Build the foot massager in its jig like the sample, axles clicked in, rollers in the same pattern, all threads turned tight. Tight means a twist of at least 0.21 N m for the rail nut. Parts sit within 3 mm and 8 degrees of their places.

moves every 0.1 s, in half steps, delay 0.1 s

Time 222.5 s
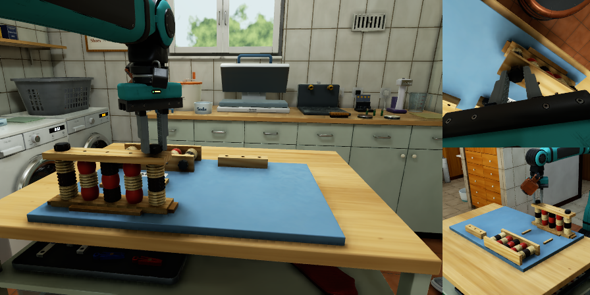C516 R467541386500600500416500446026

R500500498500640500500
R500500498500640500500
R500500498500640500500
R500500498500638500500
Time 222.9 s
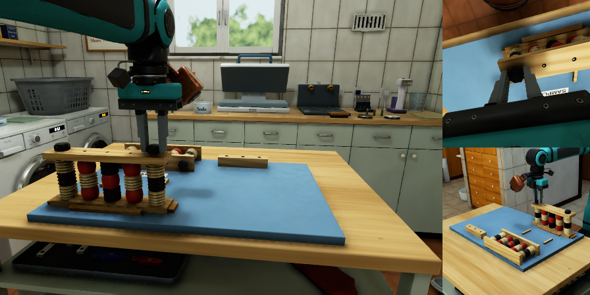C516 R467541386500600500403500523026

R500500498500638500500
R500500498500640500500
R500498498500640500500
R500498498500640500500
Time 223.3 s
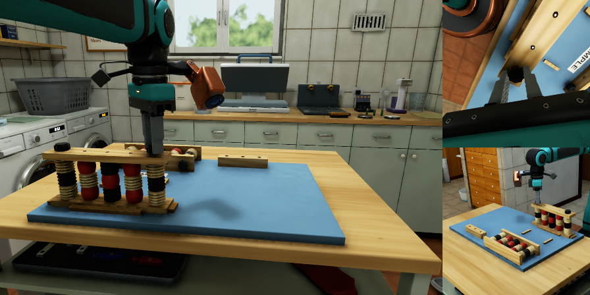C516 R467541386500600500448500585026

R500498498500640500500
R502498498500640500500
R502498498500640500500
R502498498500638500500
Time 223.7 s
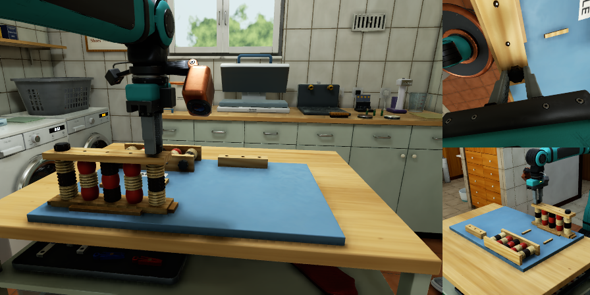C516 R467542386500600500525500597026

R500498498502638500500
R500498498502638500500
R500498498502640500500
R500498498500632500500
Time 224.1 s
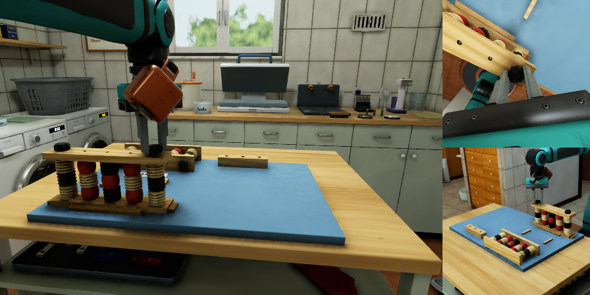C516 R467542386500600500591500542026

R500498498500596500500
hold
hold
hold
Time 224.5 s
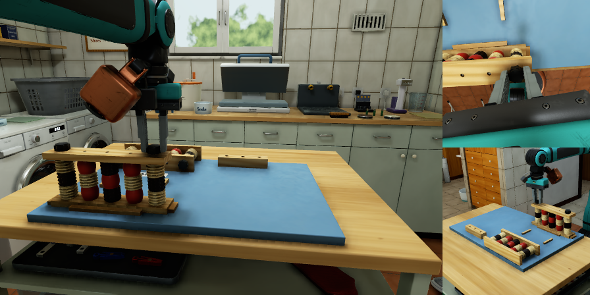C516 R467542386500600500600500502026

hold
R500498498500502500512
hold
hold
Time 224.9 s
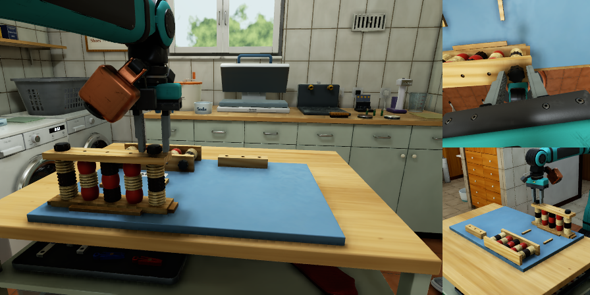C516 R467542386500600500600500501038

hold
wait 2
R500500498500492500500
R500500498500456500500
R500500498500414500500
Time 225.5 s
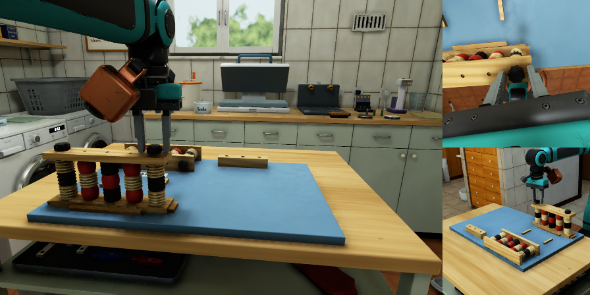C516 R467542386500600500600500503038

R500498498500380500500
R500498498502366500500
R500498498502362500500
R498498498500362500500
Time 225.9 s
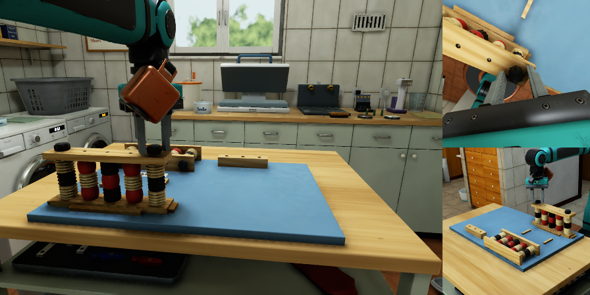C516 R467542386499600500578501562038

R498498498500362498500
R498498498500362498500
R500498498502362500500
R500498496500362500500
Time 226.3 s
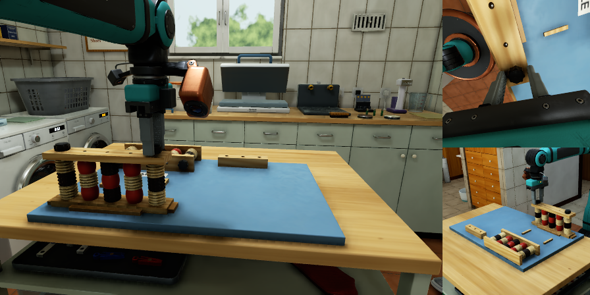C516 R467542386500600499511501599038

R500498498500364500500
R500498498500364500500
R500498498502364500500
R500498498502362500500
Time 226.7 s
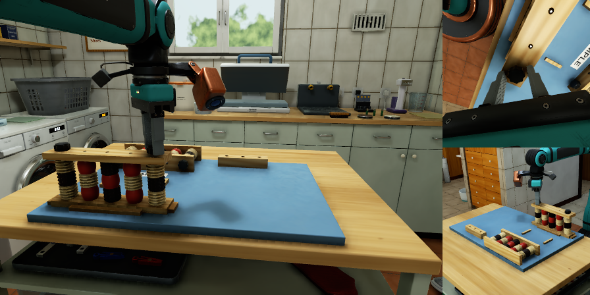C516 R467542386500600499438501578038

R500498496502362500500
R500498498500362500500
R500498498500362500500
R500498498500362500500
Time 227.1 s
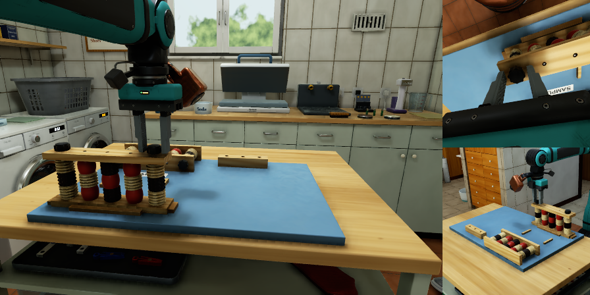C516 R467542386500600500401500511038

R500498498500362500500
R500498498500362500500
R500498498500362500500
R500498498500364502500
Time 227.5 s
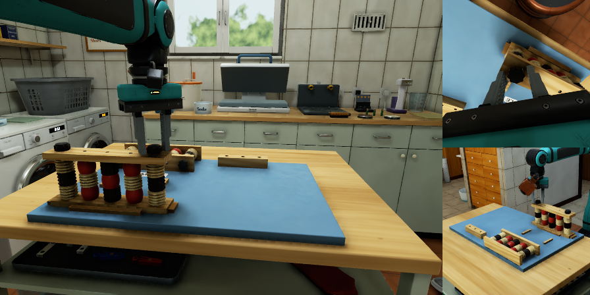C516 R467542386501600500422500437038

R500496498500364502500
R500496498500364502500
R500498498500362500500
R500498498500362500500
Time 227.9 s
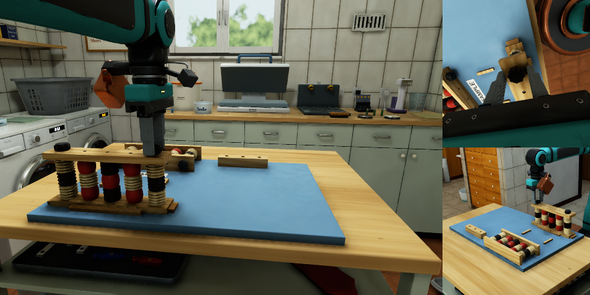C516 R467542386500600500488500401038

R498498498500362500500
R498498498500370500500
R500498498500406500500
R500498498500448500500
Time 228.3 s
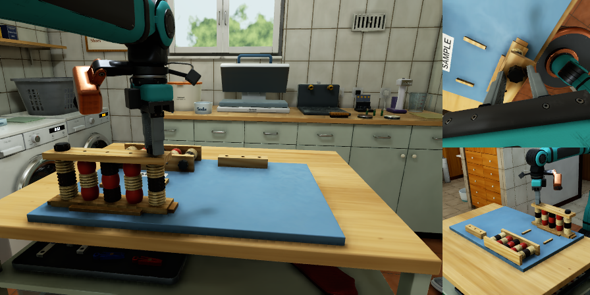C516 R467542386500600500561500421038

hold
hold
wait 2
R500498498500500500462
hold
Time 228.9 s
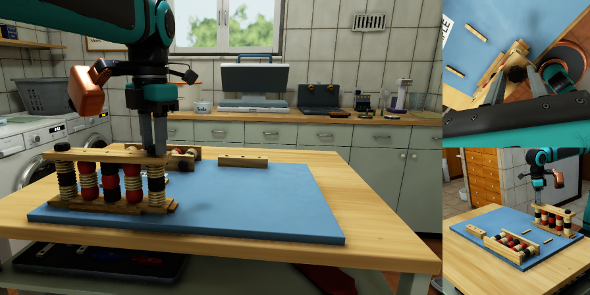C516 R467542386500600500572500430038

hold
hold
hold
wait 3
R500498498500524500500
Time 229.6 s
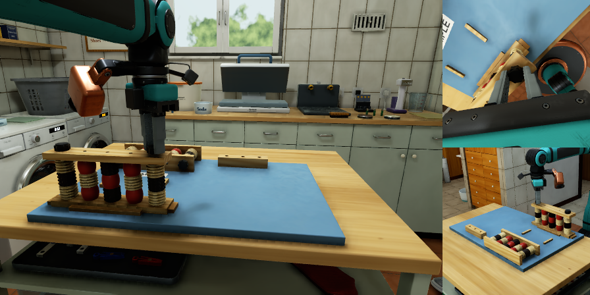C516 R467542386500600500572500430026

R500498498500566500500
R500498498500606500500
R500498498500628500500
R500498498500636500500
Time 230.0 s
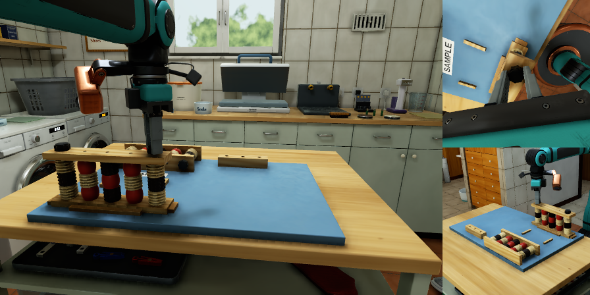C516 R467542386500600500541500409026

R500498498500638500500
R500498498500638500500
R500498498500638500500
R500498498500638500500
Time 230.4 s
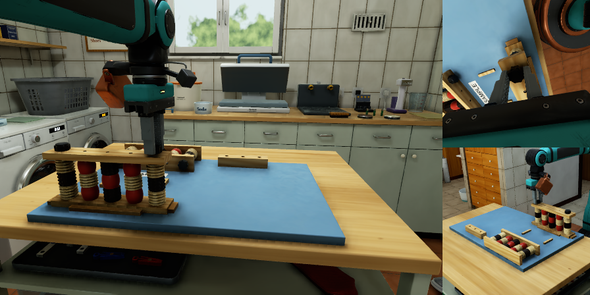C516 R467542386500600500456500410026

R500498498500638500500
R500498498500638500500
R500498498500638500500
R500498498500638500500
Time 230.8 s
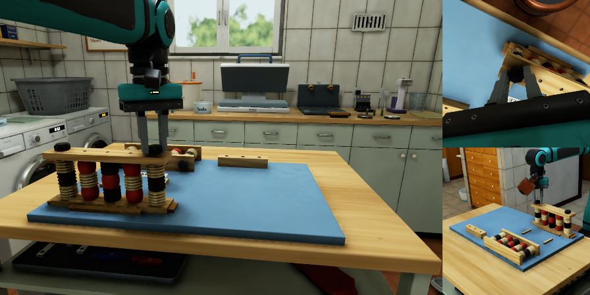C516 R467542386500600500409500459026

R500498498500638500500
R500498498500638500500
R500498498500638500500
R500498498500638500500
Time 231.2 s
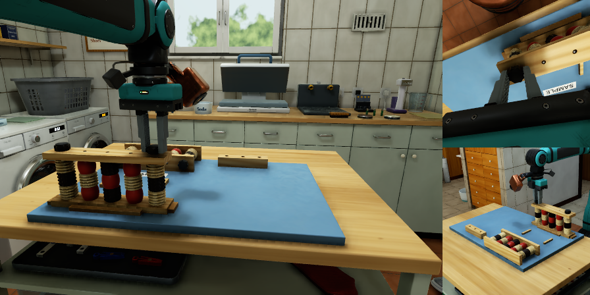C516 R467542386500600500411500545026

R500498498500638500500
R500498498500638500500
R500498498500638500500
R500498498500636500500
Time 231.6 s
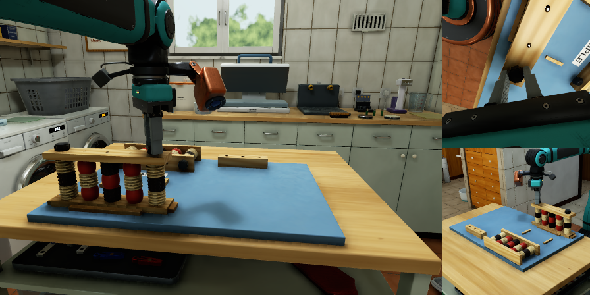C516 R467542386500600500459500591026

R500498498500636500500
R500498498500638500500
R500498498500638500500
R500498498500638500500
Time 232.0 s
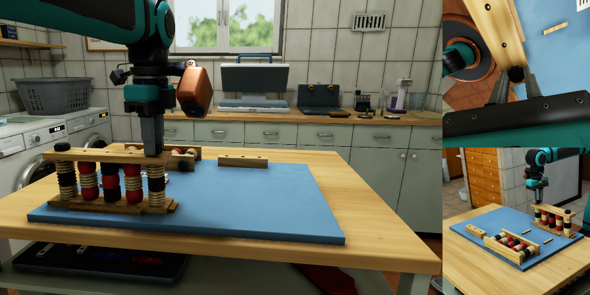C516 R467542386500600500536500593026

R500498498500638500500
R500498498500638500500
R500496498500638500500
R500496498500614500500
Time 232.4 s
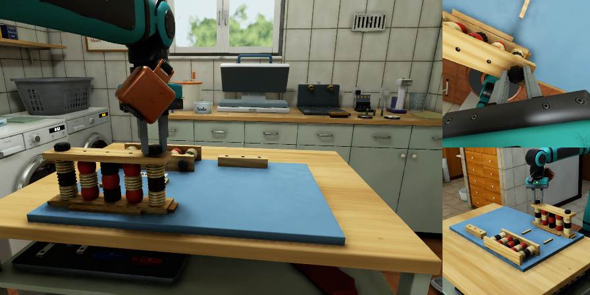C516 R467542386500600500591500541026

R500496498500572500500
hold
hold
hold
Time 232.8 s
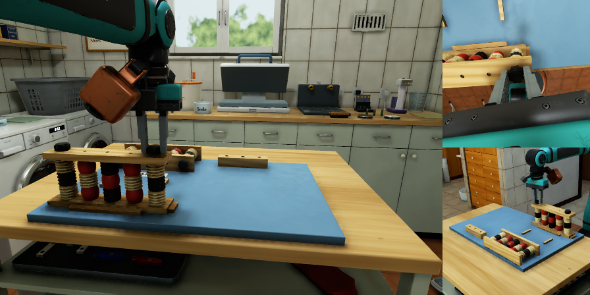C516 R467542386500600500600500501026

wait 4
R500494498
hold
hold
R500494498500502500512
hold
hold
hold
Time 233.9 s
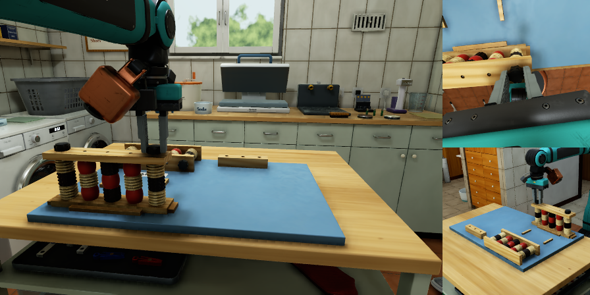C516 R467542386500600500600500500026

hold
hold
hold
hold
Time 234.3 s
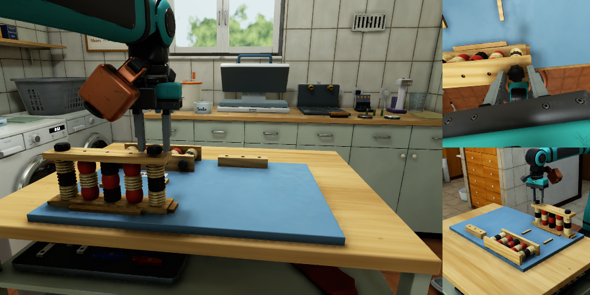C516 R467541386500600500600500500038

R500500498500476500500
R500498498500434500500
R500498498500394500500
R500498498500372500500
R498498498502364500500
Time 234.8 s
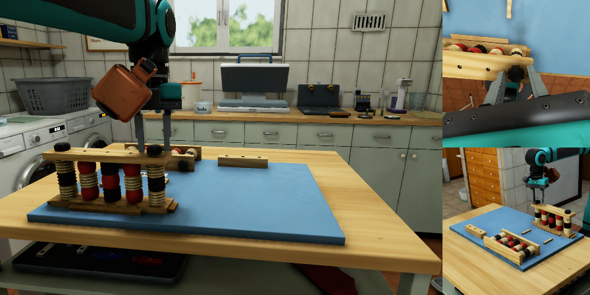C516 R467541386500600500596501528038

R498498498502362500500
R498498498502362498500
R500498498500362498500
R500498498500362498500
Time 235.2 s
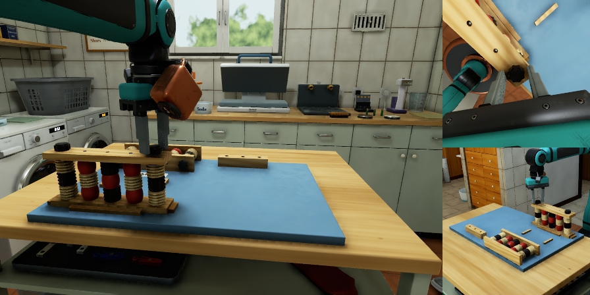C516 R467541386499600500549500587038

R500498498500362500500
R500498498500362500500
R500498496500364500500
R500498498502364500500
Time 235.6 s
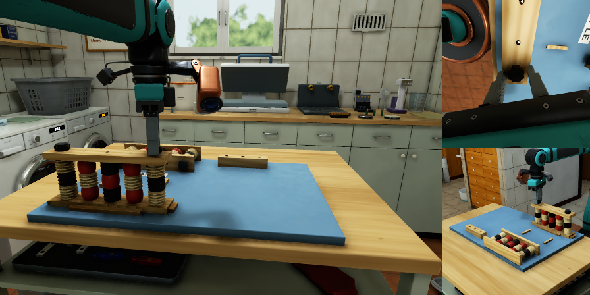C516 R467541386500600499473500596038

R500498498502364500500
R500498498502362500500
R500498498500362500500
R500498498500362500500
